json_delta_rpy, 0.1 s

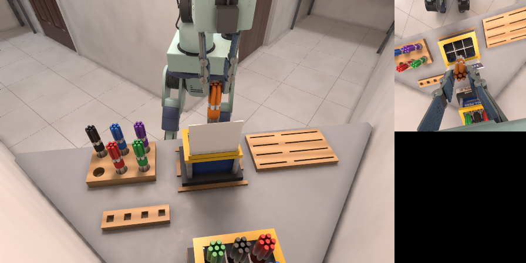R 476 104 337, 0 -1 -100, -25 97 -1, 29. Base. Camera 887 119 625, -68 -9 -73, -13 99 0

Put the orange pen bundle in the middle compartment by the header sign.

{"arm": {"grip": 0.00}}
